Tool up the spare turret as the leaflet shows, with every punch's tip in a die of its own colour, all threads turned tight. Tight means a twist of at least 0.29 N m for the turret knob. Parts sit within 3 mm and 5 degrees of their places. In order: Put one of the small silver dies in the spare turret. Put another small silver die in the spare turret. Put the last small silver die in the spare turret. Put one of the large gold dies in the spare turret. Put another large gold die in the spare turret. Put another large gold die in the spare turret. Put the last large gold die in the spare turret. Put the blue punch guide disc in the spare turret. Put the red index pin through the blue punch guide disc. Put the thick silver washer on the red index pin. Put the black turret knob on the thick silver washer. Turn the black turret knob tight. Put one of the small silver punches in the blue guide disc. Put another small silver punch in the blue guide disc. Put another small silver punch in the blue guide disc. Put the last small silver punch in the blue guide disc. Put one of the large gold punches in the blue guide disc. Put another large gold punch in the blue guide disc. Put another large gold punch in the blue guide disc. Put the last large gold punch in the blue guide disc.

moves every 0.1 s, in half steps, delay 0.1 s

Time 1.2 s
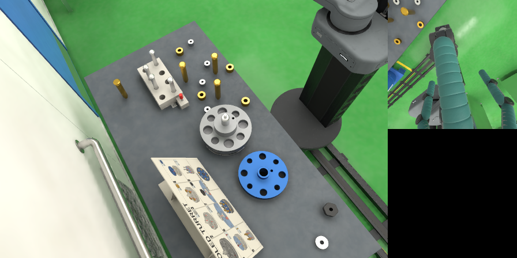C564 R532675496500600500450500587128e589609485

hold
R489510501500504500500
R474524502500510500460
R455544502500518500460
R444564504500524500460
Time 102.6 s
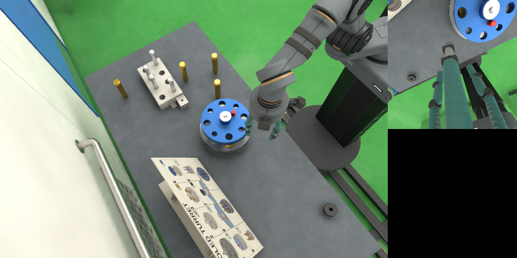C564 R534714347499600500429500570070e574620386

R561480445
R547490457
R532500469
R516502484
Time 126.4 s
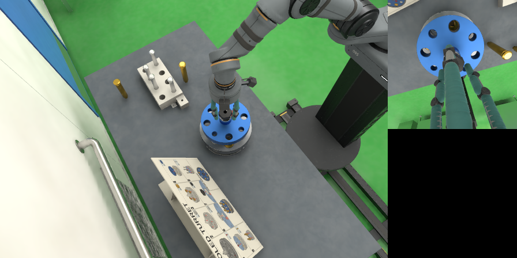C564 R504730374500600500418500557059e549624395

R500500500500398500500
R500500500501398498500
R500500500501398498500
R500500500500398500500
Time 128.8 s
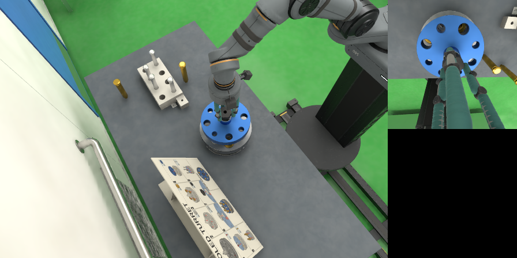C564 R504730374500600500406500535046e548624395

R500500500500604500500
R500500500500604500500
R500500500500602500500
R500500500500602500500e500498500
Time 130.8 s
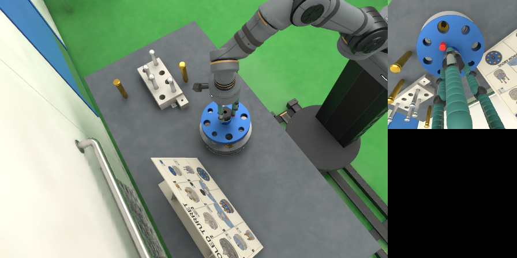C564 R504731374500600500557500418046e550623388

R500500500500538500500
R500500500500510500500
hold
hold
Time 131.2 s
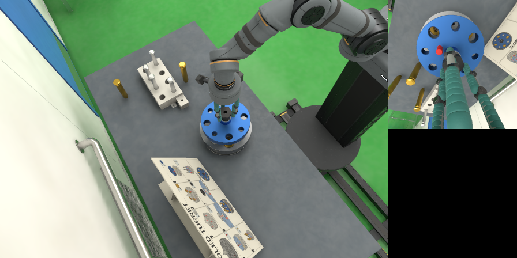C564 R504731374500600500524500403046e551623387

R500500500500500500512
hold
hold
hold
hold
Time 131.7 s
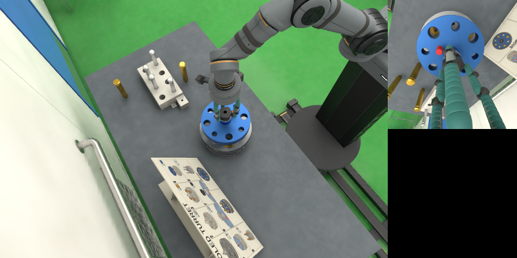C564 R504731374500600500523500403058e551623387

hold
R500500500500476500500
R500500500500436500500
R500500500500408500500
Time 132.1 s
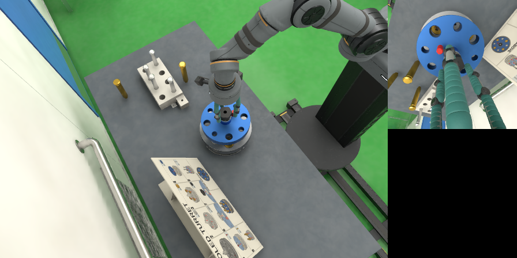C564 R504731374500600500536500407058e550623387

R500500500500398500500
R500500500500398500500e493498514
R500500500500398500500
R501500503501398498500
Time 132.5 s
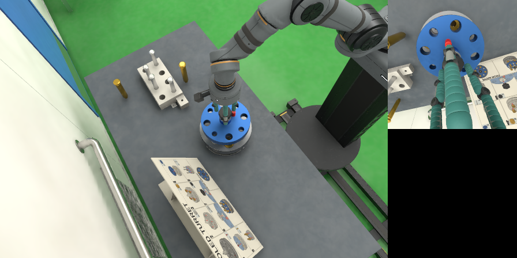C564 R504731374500600500590501457058e550623389

R500500500499398497500
R501500498498398499500
R500500500498398499500
R500500500500398500500
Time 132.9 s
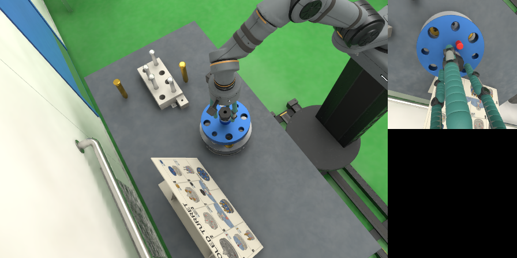C564 R504731374500600500595500532058e549623391

R500500500500398500500
R500500500500396500500
R500500500500398500500
R500500500498398499500
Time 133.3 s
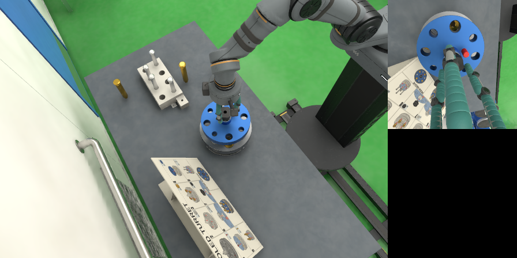C564 R504731374500600500545500589058e549623392

R500500500499398497500
R500500500501398498500
R500500500500398500500
R500500500500398500500
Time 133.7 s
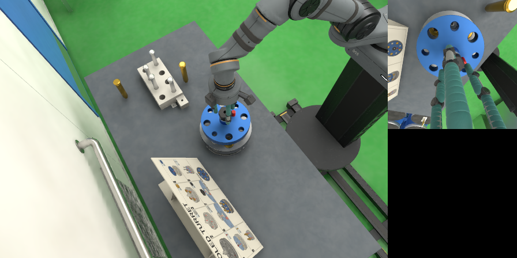C564 R504731374500600500471500596058e548623393

R500500500500398500500
R500500500500398500500
R500500500500398500500
R500500500500398500500
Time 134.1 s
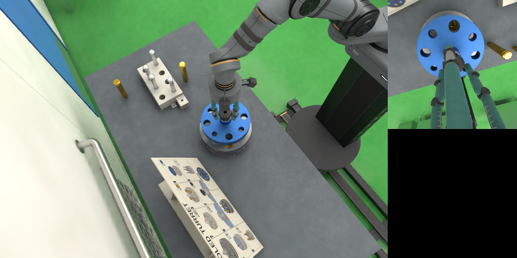C564 R504730374500600500413500548058e549624395

R500500500501398498500
R499500502501398498500
R500502500500398500500
R500500500498396499500
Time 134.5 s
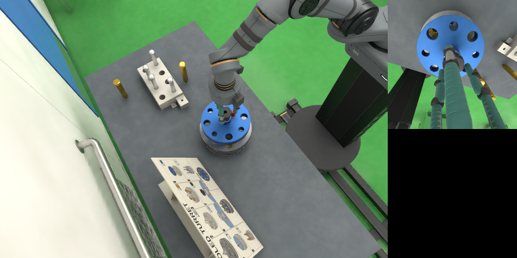C564 R504730374500600500401500483058e548624396

R500500500500396500500
R498500499500422500500
R500500500500462500500
R500500500
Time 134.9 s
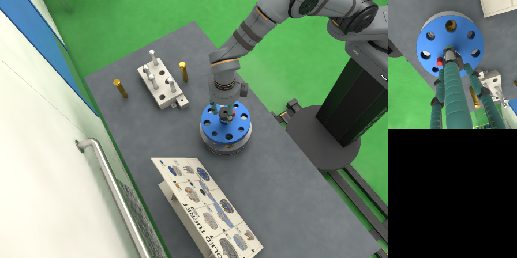C564 R504731374500600500436500423058e548625397

R500500500500500500500
R500500500500500500481
hold
hold
hold
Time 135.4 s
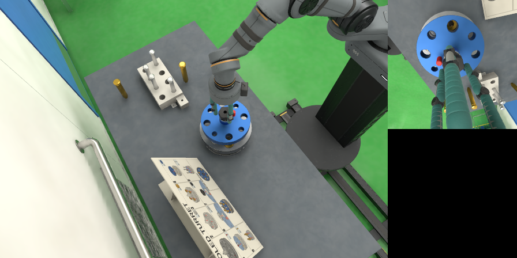C564 R504731374500600500440500420052e548625397

hold
hold
hold
hold
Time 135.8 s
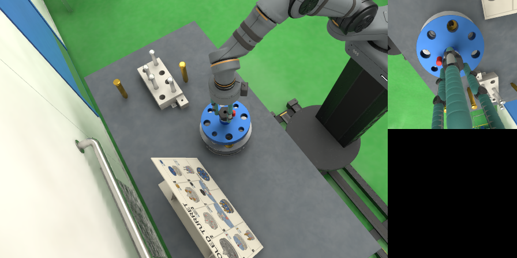C564 R504731374500600500440500420047e548625397

R500500500500524500500
R500500500500564500500
R500500500500592500500
R500500500500602500500
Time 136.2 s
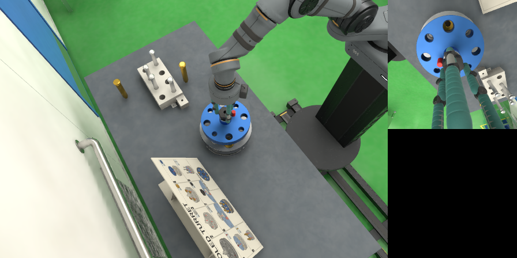C564 R504731374500600500430500429047e548625396

R500500500500604500500
R500500500500604500500e499502502
R500500500500602500500
R500500500500602500500
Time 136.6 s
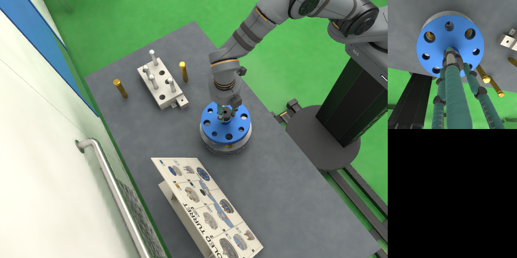C564 R504731374500600500400500497047e548625396

R500500500500604500500
R500500500500604500500
R500500500500602500500
R500500500500602500500
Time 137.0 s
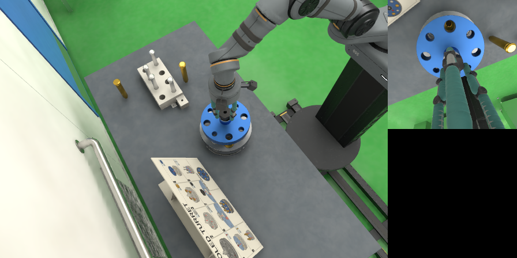C564 R504731374500600500433500574047e548624395

R500500500500602500500
R500500500500602500500
R500500500500602500500
R500500500500604500500
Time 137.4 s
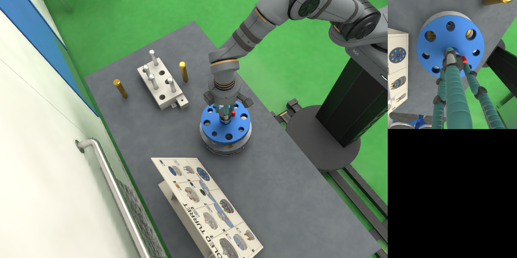C564 R504731374500600500503500600047e548623394

R500500500500604500500
R500500500500602500500
R500500500500602500500
R500500500500602500500
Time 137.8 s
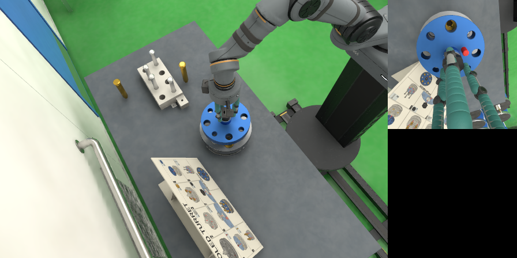C564 R504731374500600500572500569047e548623392

R500500500500604500500
R500500500500604500500
R500500500500602500500
R500500500500602500500
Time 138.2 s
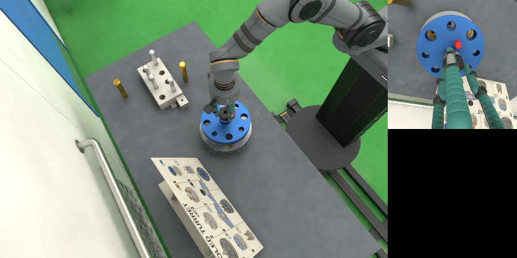C564 R504731374500600499600500509047e549623390

R500500500500602500500
R500500500500602500500
R500500500500602500500
R500500500500602500500
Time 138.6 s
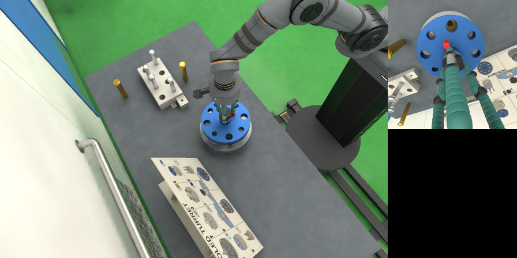C564 R504731374500600500572500430047e550623388

R500500500500580500500
R500500500500540500500
hold
hold
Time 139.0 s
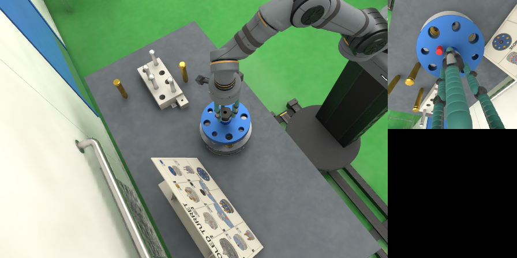C564 R504731374500600500525500403047e550623387

R500500500500500500511
hold
hold
hold
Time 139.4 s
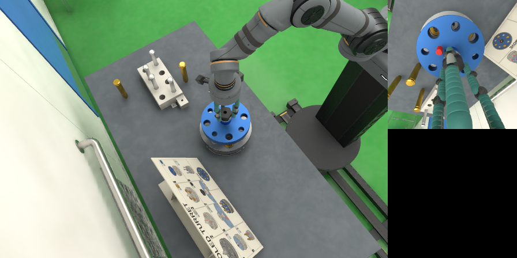C564 R504731374500600500523500403051e550623387

R500500500500492500500
R500500500500456500500
R500500500500418500500
R500500500500402500500
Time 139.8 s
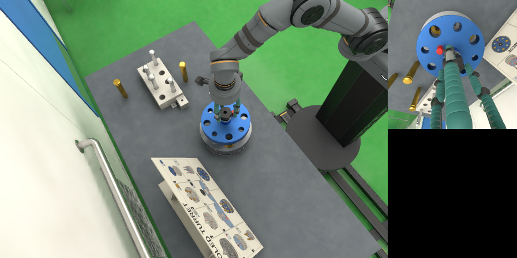C564 R504731374500600500530500404058e550623387

R500500500500398500500
R500500500500396500500
R500500500500398500500
R500500500500398500500e495500515
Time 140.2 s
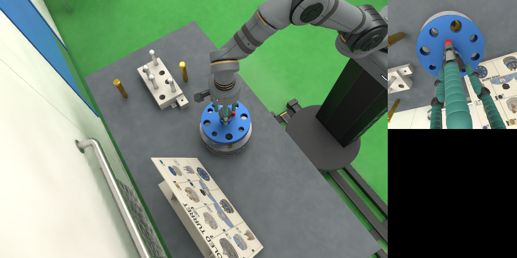C564 R504731374500600500591500458058e549623389

R500500500500398500500
R501500503501398498500
R500500500499398497500
R501500498498398499500
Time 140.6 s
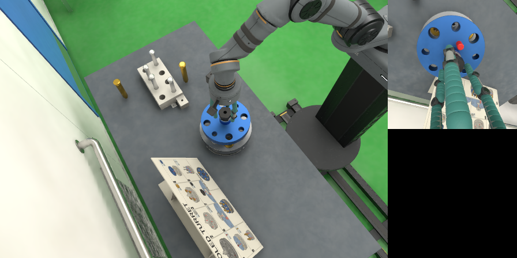C564 R504731375500600500597500523058e549623391

R500500500498398499500
R499500502500398500500
R500500500500398500500
R501500498500396500500
